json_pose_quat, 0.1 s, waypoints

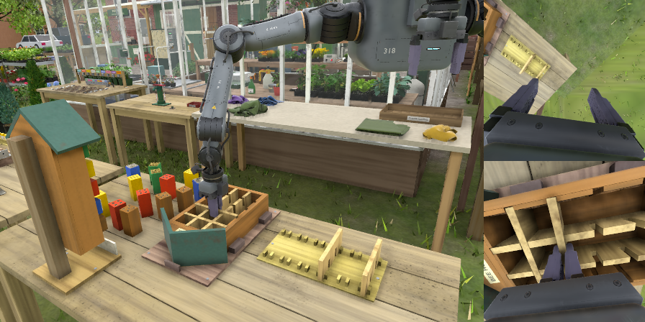R 257 -641 82, 0 0 -100, -86 50 0, 10. L 318 -40 527, 0 0 -100, 0 100 0, 94. Base. Camera 1220 -489 657, -92 -5 -38, -4 100 -5
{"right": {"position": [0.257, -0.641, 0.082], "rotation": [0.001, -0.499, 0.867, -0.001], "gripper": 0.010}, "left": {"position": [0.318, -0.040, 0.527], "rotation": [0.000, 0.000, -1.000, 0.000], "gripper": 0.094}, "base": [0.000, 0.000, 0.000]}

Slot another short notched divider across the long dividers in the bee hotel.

{"right": {"position": [0.258, -0.641, 0.075], "rotation": [0.001, -0.501, 0.865, -0.002], "gripper": 0.000}, "left": {"position": [0.318, -0.041, 0.527]}}
